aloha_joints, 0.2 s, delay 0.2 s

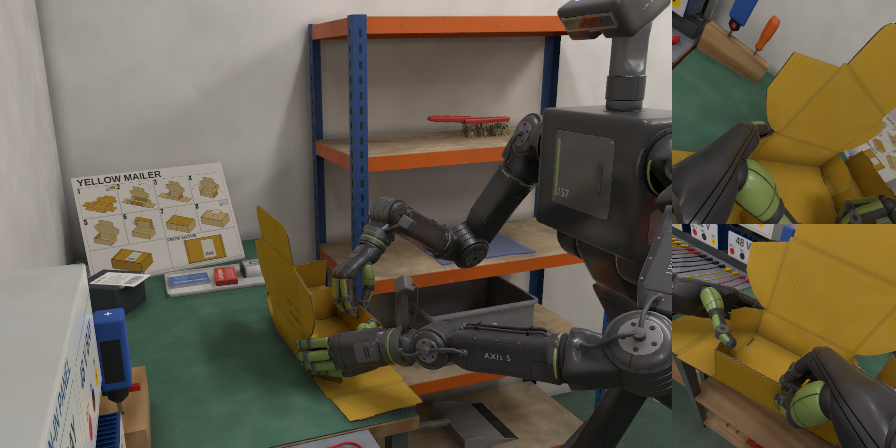R joints 18 24 -16 112 35 -77 22, 489 -148 58, -1 30 -95, 98 18 5, 0, tips 15 43 122, 20 55 124, 4 54 124, -12 53 122, -27 54 109. L joints 45 28 -69 82 44 -8 95, 568 -40 70, 6 -97 -25, -99 -10 14, 96, tips 15 23 117, 21 -116 118, 4 -117 120, -13 -117 116, -27 -111 97. Torso joints 457. Base. Camera 820 932 556, -25 -93 -27, -96 26 -3
[0.781, 0.484, -1.202, 1.424, 0.771, -0.138, 1.666, 1.00, 0.015, 0.023, 0.117, 0.021, -0.116, 0.118, 0.004, -0.117, 0.120, -0.013, -0.117, 0.116, -0.027, -0.111, 0.097, 0.317, 0.426, -0.280, 1.951, 0.610, -1.345, 0.384, 0.00, 0.015, 0.043, 0.122, 0.020, 0.055, 0.124, 0.004, 0.054, 0.124, -0.012, 0.053, 0.122, -0.027, 0.054, 0.109, 0.457, 0.000, 0.000, 0.000]

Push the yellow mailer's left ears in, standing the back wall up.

[0.759, 0.476, -1.186, 1.419, 0.746, -0.123, 1.651, 1.00, 0.015, 0.023, 0.117, 0.022, -0.114, 0.119, 0.004, -0.117, 0.120, -0.013, -0.117, 0.116, -0.028, -0.114, 0.095, 0.325, 0.421, -0.283, 1.941, 0.605, -1.344, 0.386, 0.00, 0.018, 0.075, 0.103, 0.020, 0.031, 0.111, 0.005, 0.047, 0.119, -0.012, 0.049, 0.120, -0.028, 0.055, 0.109, 0.457, 0.000, 0.000, 0.000]
